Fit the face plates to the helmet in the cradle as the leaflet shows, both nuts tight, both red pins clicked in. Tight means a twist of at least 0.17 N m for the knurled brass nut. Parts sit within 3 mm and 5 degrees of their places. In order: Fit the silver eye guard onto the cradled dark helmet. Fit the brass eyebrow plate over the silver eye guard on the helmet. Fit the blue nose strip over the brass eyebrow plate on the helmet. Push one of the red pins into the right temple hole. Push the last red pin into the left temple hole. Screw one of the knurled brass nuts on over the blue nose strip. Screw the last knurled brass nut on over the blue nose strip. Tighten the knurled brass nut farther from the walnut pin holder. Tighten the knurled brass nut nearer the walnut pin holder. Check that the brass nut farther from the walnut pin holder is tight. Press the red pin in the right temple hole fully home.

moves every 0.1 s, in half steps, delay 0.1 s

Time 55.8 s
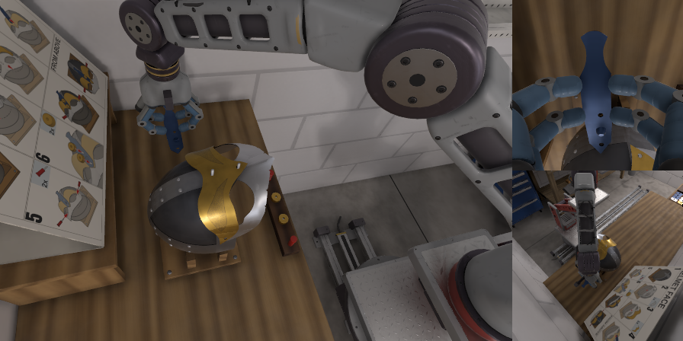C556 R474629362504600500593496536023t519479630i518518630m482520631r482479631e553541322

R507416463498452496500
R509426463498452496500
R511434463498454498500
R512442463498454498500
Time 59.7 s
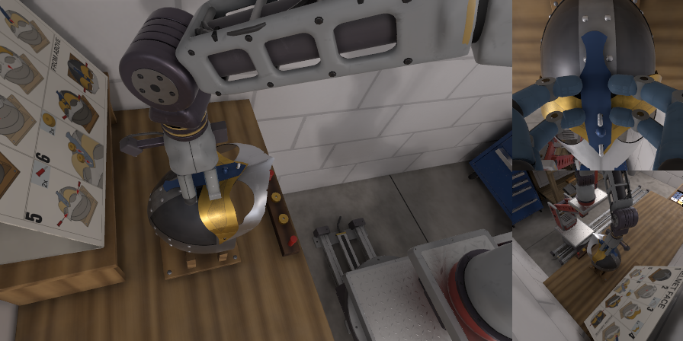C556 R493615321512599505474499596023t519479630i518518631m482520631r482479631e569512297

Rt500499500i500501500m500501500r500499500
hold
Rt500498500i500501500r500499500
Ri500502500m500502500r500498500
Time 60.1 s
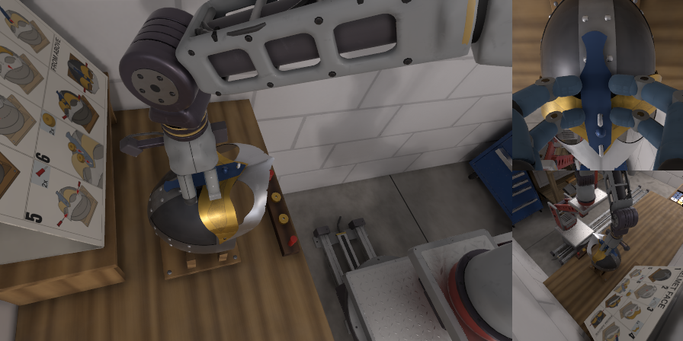C556 R493615321512599505473499596024t519478630i518518631m482520631r482479631e569512297

Rt500497500i500504500m500504500r500496500
Rt500494500i500509500m500507500r500493500
Rt500493501i500510500m500508500r500493500
Rt500495500
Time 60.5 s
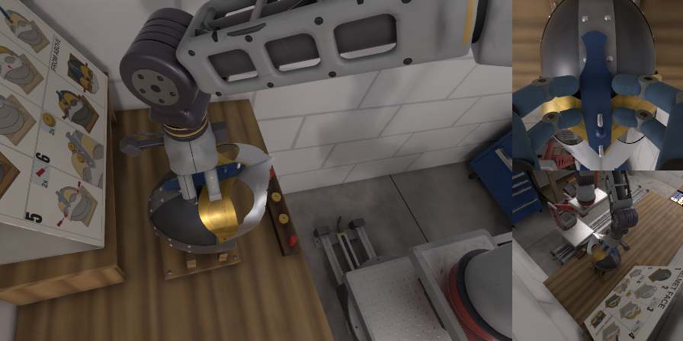C556 R493615321512599505473499596035t519473631i518525631m482525631r482473631e569512297

Rt500498500
hold
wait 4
R500498500
R500488500
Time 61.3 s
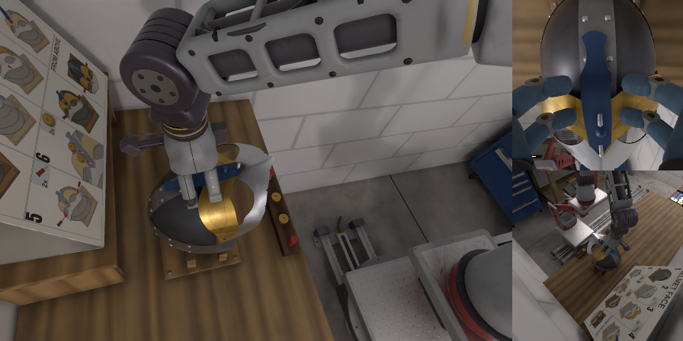C556 R493615321512599505473499596044t519470631i518530631m482530631r482470631e569512297

R504480500500500504500
R510480503497500512500
R517488506494500519500
R525492509490500529500
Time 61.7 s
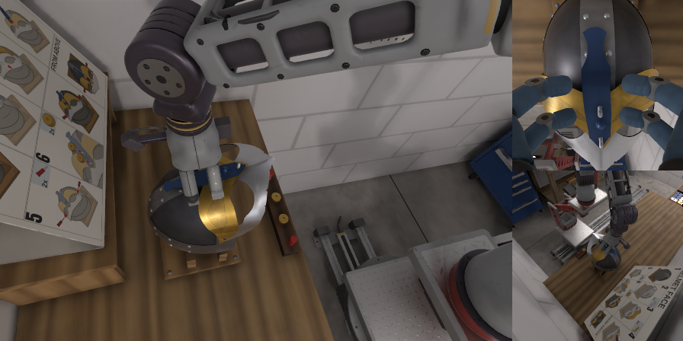C556 R494612321507600503473499596044t519470631i518530631m482530631r482470631e574508297

R531494512490498535500
R533494512489498539500
R531496510488500537500
R529496510490500533500
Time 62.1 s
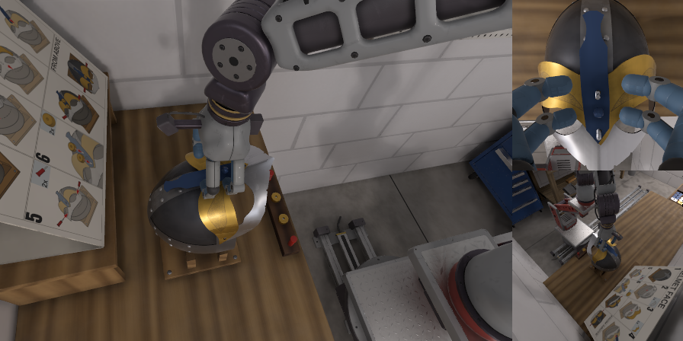C556 R499611323482598496473499596044t519470631i518530631m482530631r482470631e589499299

R523500509493500527500
R515506506494500519500
R508512503497500510500
R500514502
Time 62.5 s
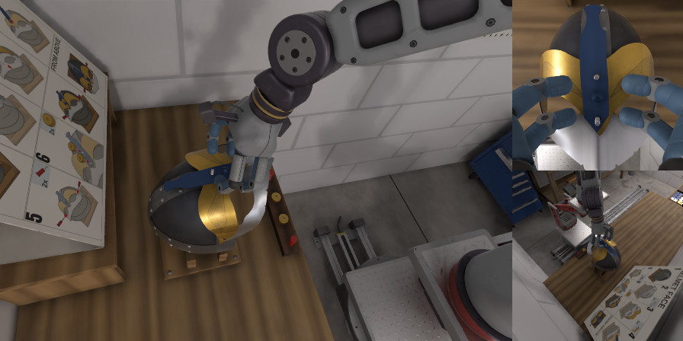C556 R503611324465593490473500596044t519470631i518530631m482530631r482470631e595496299

R496512500
R492508497
R492504497
hold
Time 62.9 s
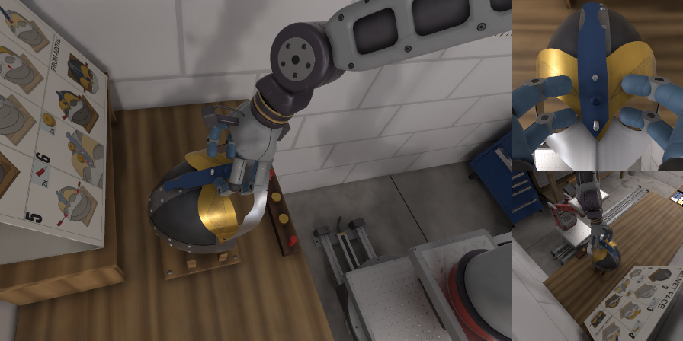C556 R502613324465593490473500596044t519470631i518530631m482530631r482470630e593497300

R498500500500500502500
hold
hold
R504500500i500501500m500501500
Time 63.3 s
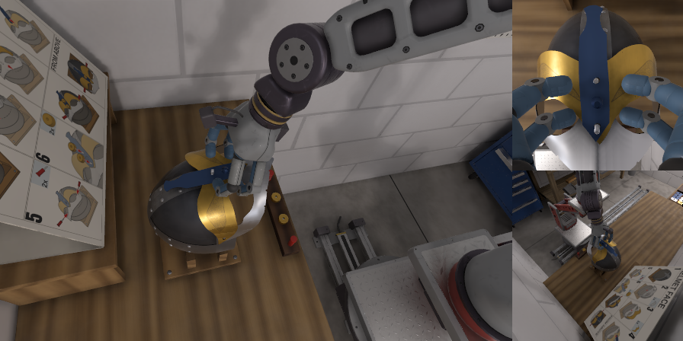C556 R502613324464593490473500596044t519470631i518530631m482530631r482469630e593497300

R508498503t500496503i500504503m500505503r500496504
R510498503t500495504i500505504m500505504r500495505
R512496503
R512490503t500499501r500499501
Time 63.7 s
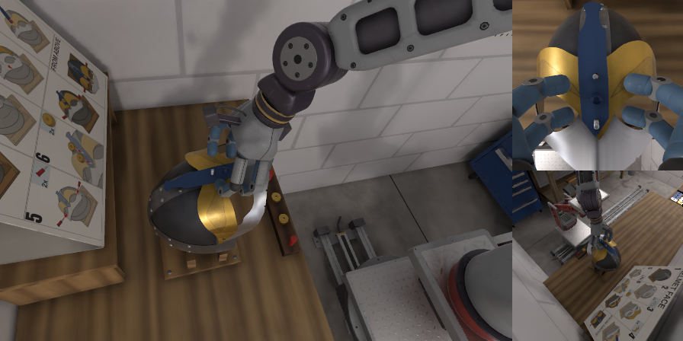C556 R503613324464593490473500596052t519466634i518534634m482534634r482465634e595496300

R510482503
R508472501
R506462501
R504454500
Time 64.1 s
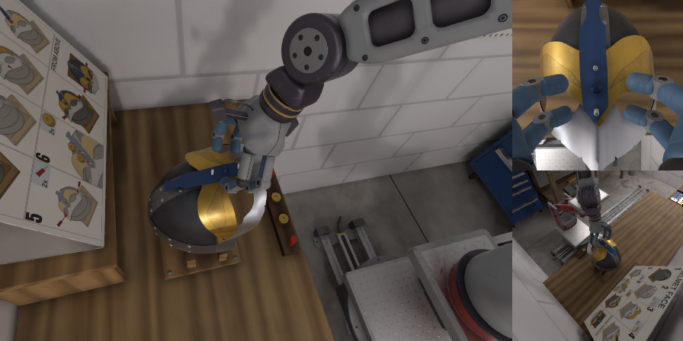C556 R505608325464593490473500596053t519466634i518535635m482535635r482465635e599494298

R502456500
R500470500
hold
hold
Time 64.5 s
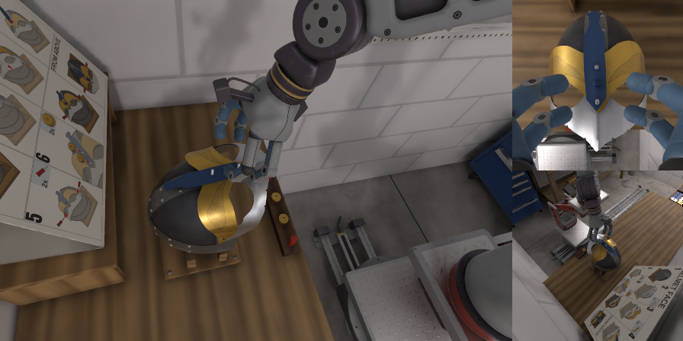C556 R506601325464593490473500596053t519466634i518535635m482535635r482465635e602493297

R500500500
Rt500502498i500498498m500498498r500502498
Rt500506496i500495496m500495496r500505496
Rt500509496i500492496m500492496r500508496
Rt500509498i500490498m500490498r500510498
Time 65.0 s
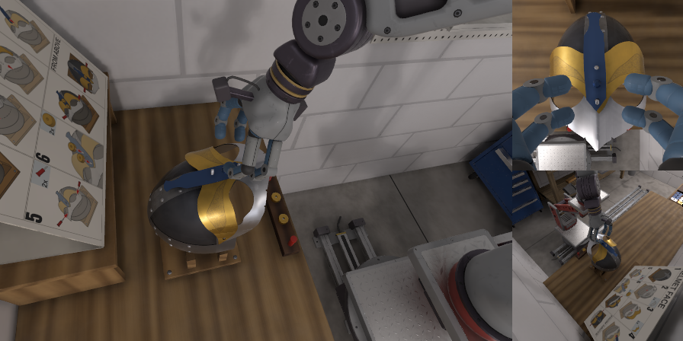C556 R506601325464593490473500596043t519472631i518530631m482530631r482470631e602493297

Ri500490499m500490499r500510499
Rt500504500i500489500m500489500r500511500
Rt500506500i500489500m500489500r500511500
Rt500508500i500495500m500495500r500505500
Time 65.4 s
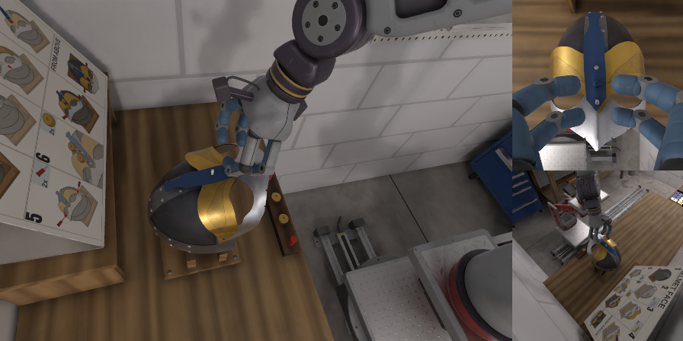C556 R506601325464593490473500596022t519479630i518518631m482518631r482482631e602493297

Rt500508500i500495500m500495500r500505500
Rt500498499i500495498m500495498r500505498
Rt500504495i500483491m500483491r500517491
Rt500500501i500499500m500499500r500501500
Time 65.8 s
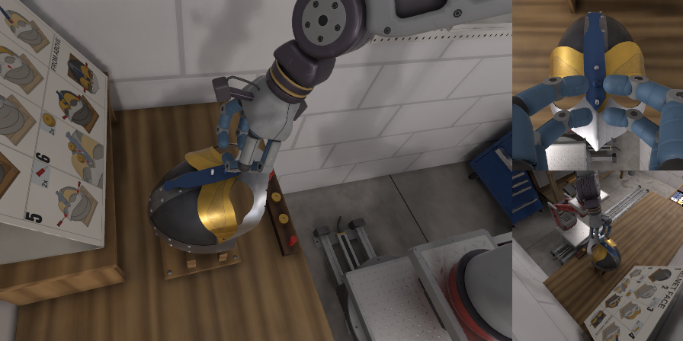C556 R506601325464593490473500596009t519484629i518509628m482509628r482491628e602493297

Rt500500501i500501501m500501501r500499501
Rt500507498i500495498m500493497r500507497
Rt500502501i500504502m500503502r500496502
hold
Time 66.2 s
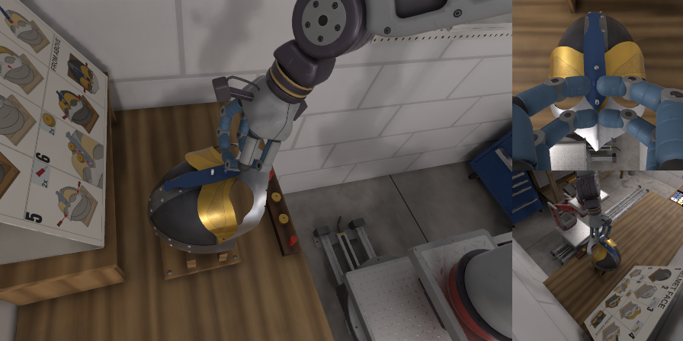C556 R506601325464593490473500596000t519490628i518506627m482507628r482493628e602493297

hold
R498506500m500503501
R494514497
R492518497
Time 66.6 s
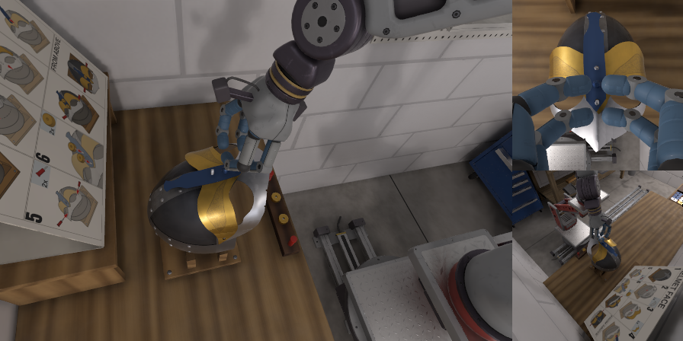C556 R505602325464593490473500596009t519487631i518512630m482512630r482487631e601493297

R492518497
R494516497
R495516495
R494516497
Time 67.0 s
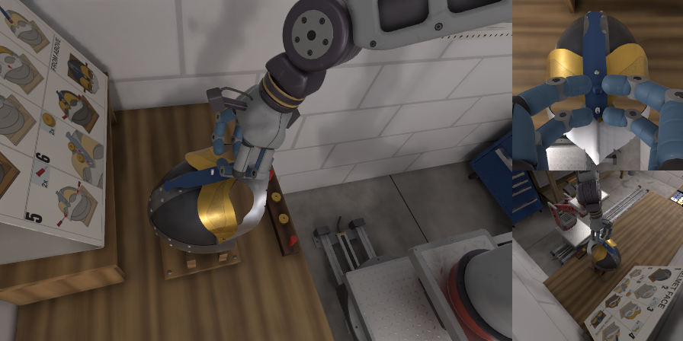C556 R504606324464593490473500596009t519487631i518512630m482512630r482487631e598494298

R494518497
R496516500
R498514500
R498512500
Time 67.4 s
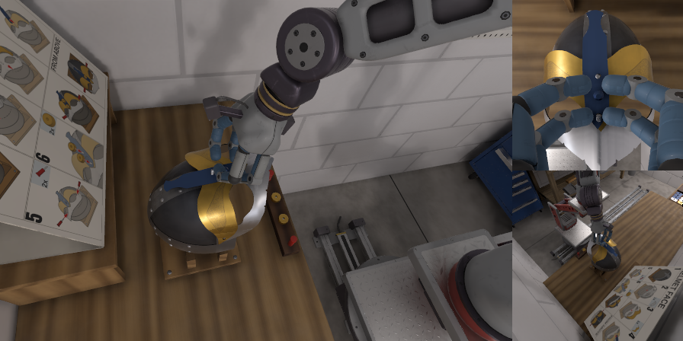C556 R503609324464593490473500596009t519487631i518512630m482512630r482487631e596495299

R498510500
R498510500
R500510500
R500512500
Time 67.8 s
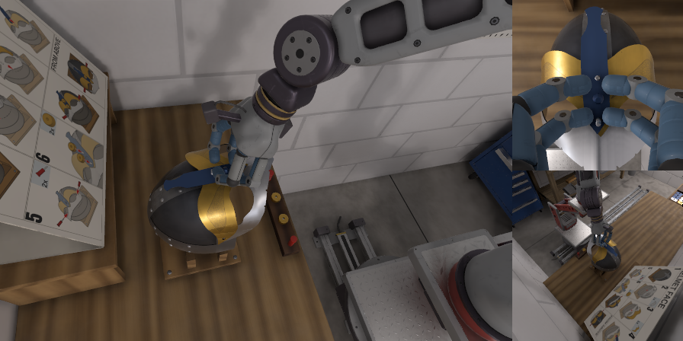C556 R503611324464593490473500596009t519487631i518512630m482512630r482488630e595496299

R498512500
Rr500500501
Rm500501502
Rr500500502
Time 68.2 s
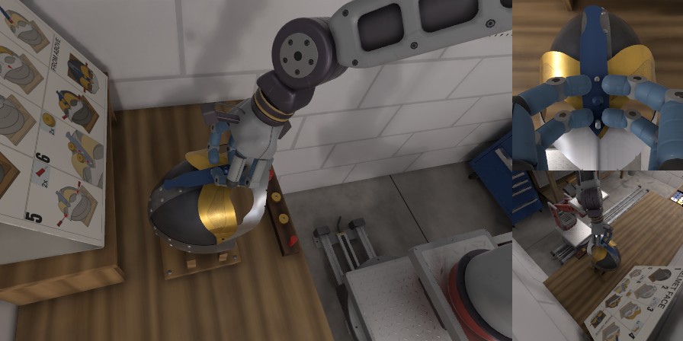C556 R502611324465593491473500596009t519487631i518512630m482512629r482488629e594496299

Rm500502503
Rr500500503
R500512498m500502504
R500514498
R498518498m500502504r500499503
R498520500
Rm500503505r500499504
R500518498
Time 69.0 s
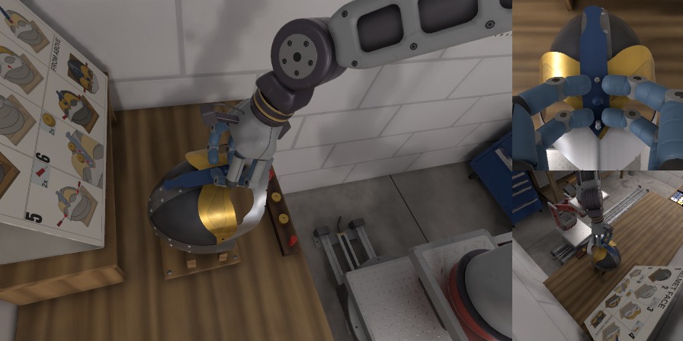C556 R502611324465593491473499596009t519487631i518512630m482511629r482488629e594496299

R500514498m500504505
R502508498m500504506r500498505
R502504500m500505506
R502498500m500505505
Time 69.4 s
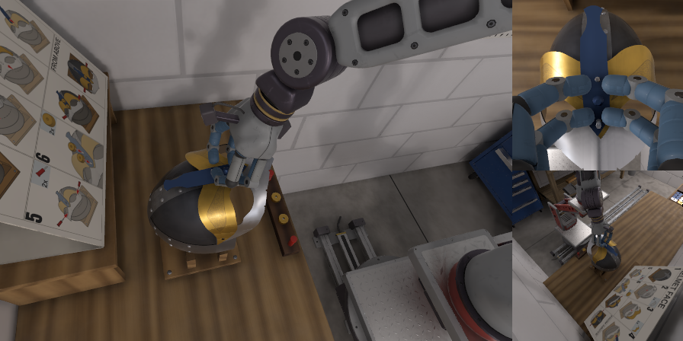C556 R502611323465593491473499596009t519487631i518512630m482511631r482489631e595496299

R502488500r500497503
R504480500
R504472500m500501500r500500499
R506470501m500498497r500501497
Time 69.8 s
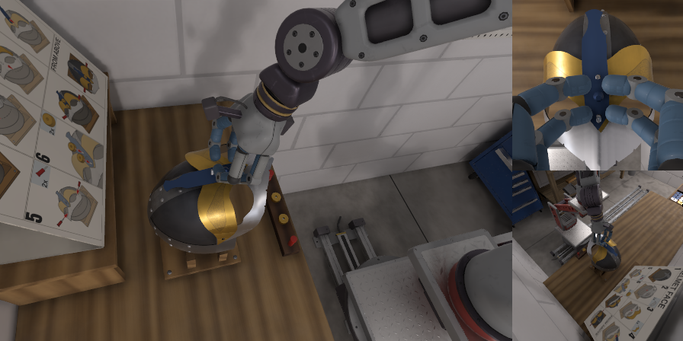C556 R503607323464593490473500596009t519487631i518512630m482516635r482486634e597495298

R504480500m500497496
hold
hold
hold
R520496519485488492500t500497500i500504500m500503500r500496500
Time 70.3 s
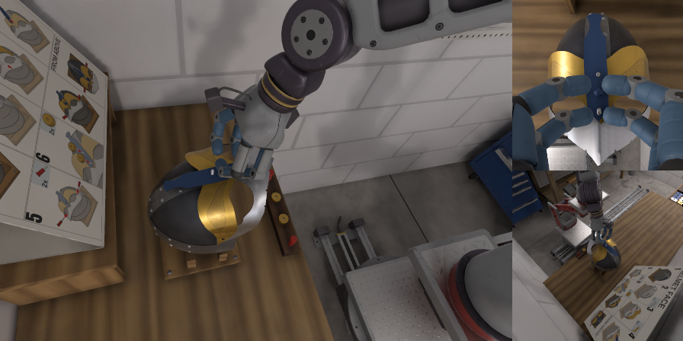C556 R504605324464593490473500596009t519487631i518512630m482513631r482487631e599494298

R542494539469476486500t500493500i500507500m500507500r500493500
R561502564451468490500t500493500i500508500m500508500r500492500
R568518575439464503500
R566542585435468520500
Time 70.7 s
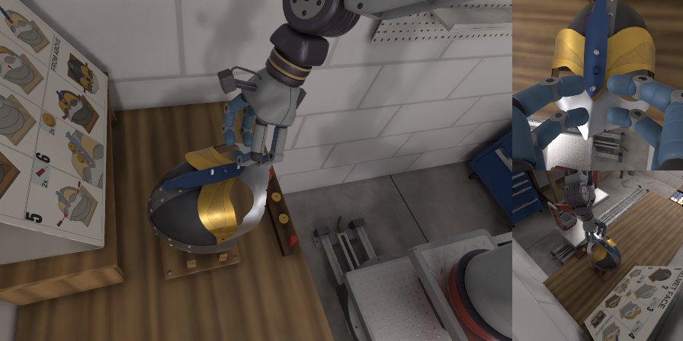C556 R513604331474589462458525587023t519480631i518519630m482519631r482481631e595499313

R560564584439478539500
R553582577447492552500
R548592566459502559500
R546600554470512561500
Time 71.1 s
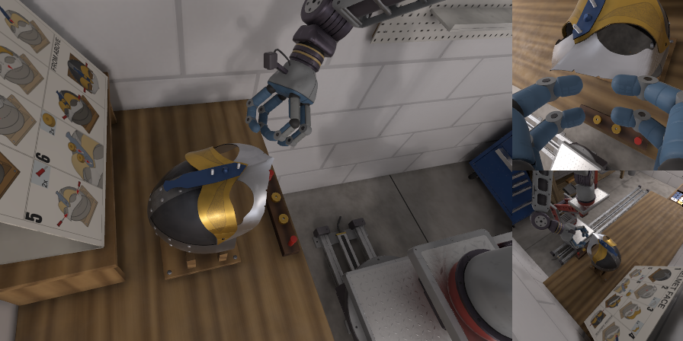C556 R525617347459556428438541567025t519479631i518521631m482521631r482479631e592517342

R543602545481520560500
R540600535489524557500
R537596527496526552500
R536590518501528544500
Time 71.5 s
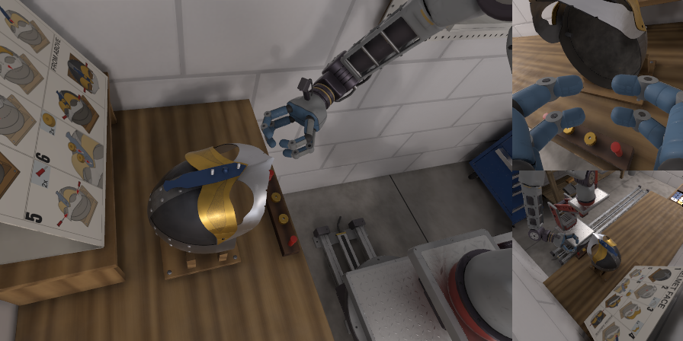C556 R532636355432523430434522572025t519479631i518521631m482521631r482479631e596539363

R533584514503528539500
R529576510506526533500
R525564507505522529500
R516538504504514517500
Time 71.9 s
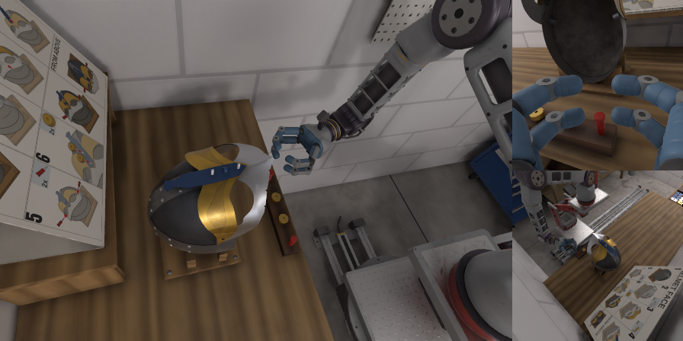C556 R538652358416504445445504584025t519479631i518521631m482521631r482479631e600559374

R504516502501504506500
hold
R500500500
hold
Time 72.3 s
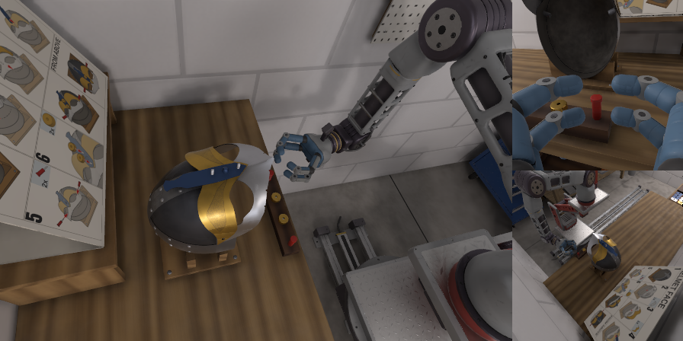C556 R540655359414500448448500586025t519479631i518521631m482521631r482479631e600562375

hold
R483502488
R466506478
R461510473
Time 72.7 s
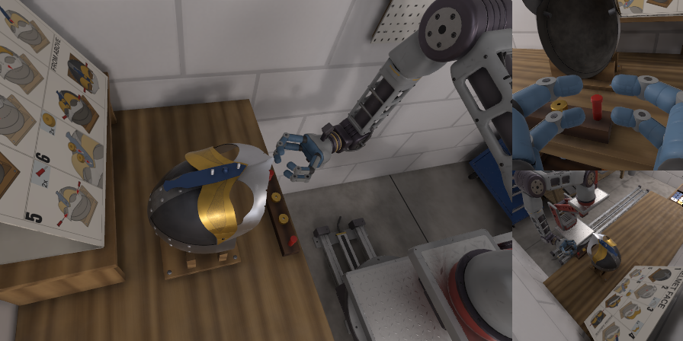C556 R538656357414500448448501586025t519479631i518521631m482521631r482479631e597562374

R470514480
R480516485
R489518493
R496520498
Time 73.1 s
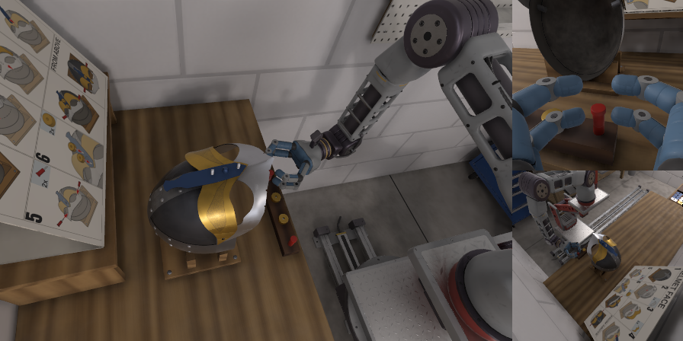C556 R532659354414500448448500586025t519479631i518521631m482521631r482479631e592565373

R498518500
R500512500
hold
hold
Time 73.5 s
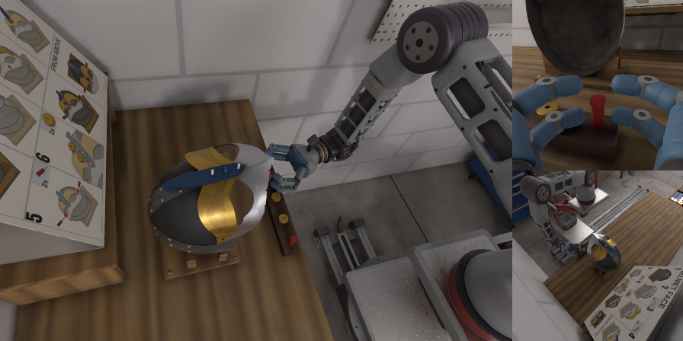C556 R532662353414500448448501586025t519479631i518521631m482521631r482479631e592567373

hold
Rt500505500i500497500m500496500r500504500
Rt500506500i500495500m500495500r500506500
Rt500505500i500495500m500495500
Rt500503500i500495500m500495500r500506500
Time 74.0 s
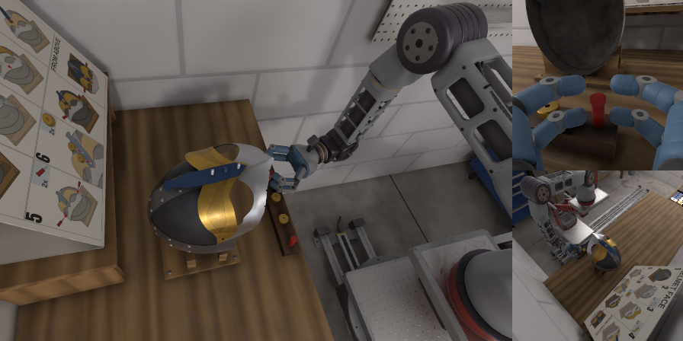C556 R532662354414500448448501586017t519484631i518518631m482518631r482483631e592567373

Rt500502500i500495500m500495500r500506500
Rt500502500i500495500m500495500r500506500
Rt500503499i500495500m500494499r500506499
Rt500504500i500495500m500500499r500500499
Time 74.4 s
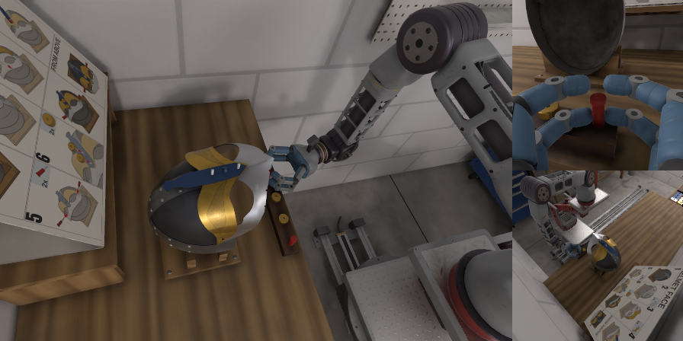C556 R532662354414500448448501586009t519487631i518512631m482513632r482488632e592567373

Rt500504500i500495500m500500499
Rt500504500i500495500
Rt500504500i500496500r500501499
Rt500504500
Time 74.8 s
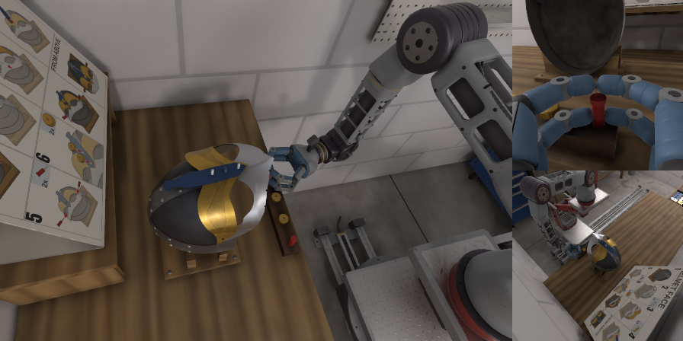C556 R532662354414500448448501586000t519492631i518506631m482514631r482487631e592567373

Rt500500499i500498499m500498499r500502499
Rt500500498i500496497m500496498r500504498
hold
Rt500502499i500496498m500495498r500504498
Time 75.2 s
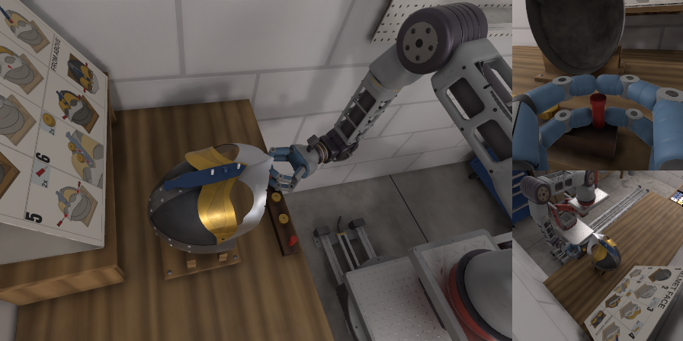C556 R532662354414500448448501586000t519492630i518505630m482513631r482488631e592567373

hold
hold
R500488500
R500478500
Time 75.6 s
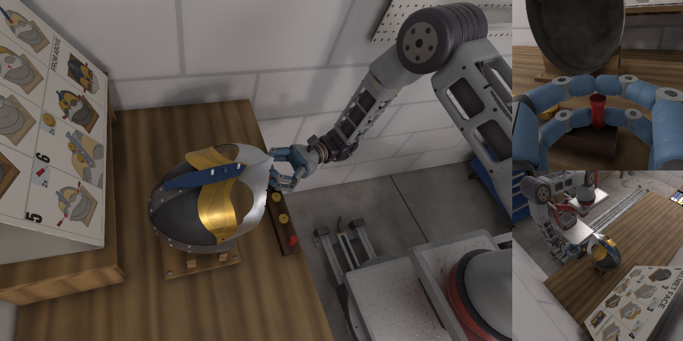C556 R532661354414500448448501586000t519492630i518505630m482513630r482488631e592567373

R500470500
R500470500
R500460500498502500500
R496450502494504497500
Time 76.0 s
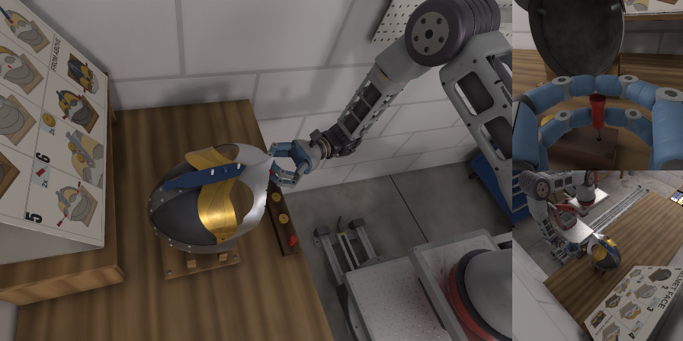C556 R532654354414500449449501586000t519492630i518505630m482513630r482488631e593560372

R487436508484514486500t500501499
R474430515471526472500i500498499
R459428521464532465500
R445434526460534465500i500498498
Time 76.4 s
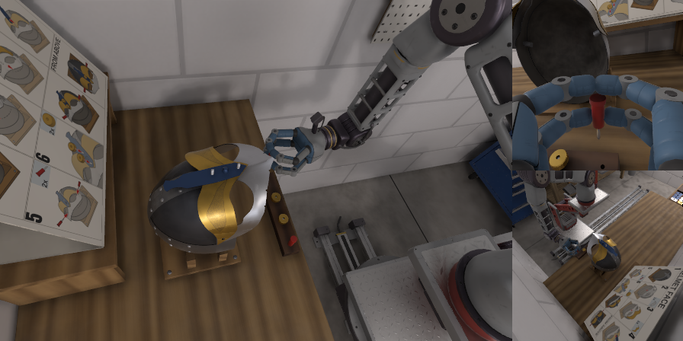C556 R526641357408507462464524590000t519492630i518505630m482513630r482488631e593543364

R430440528460536463500
R420444527460538463500
R412450526458536463500
R406456525458536463500
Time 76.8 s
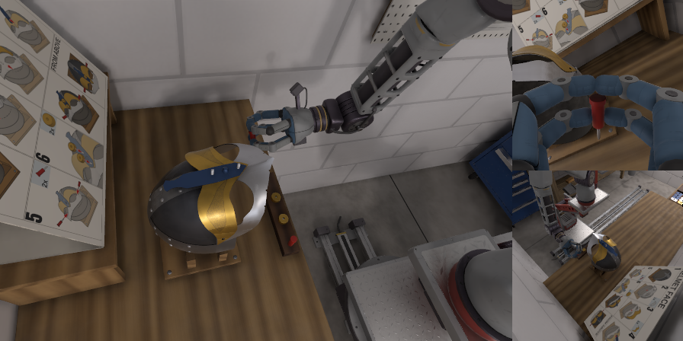C556 R510630363405524481497555584000t519492630i518505630m482513630r482488631e589525348

R407464521460536461500
R412472516460536461500
R420482509460536463500
R432492500462534465500
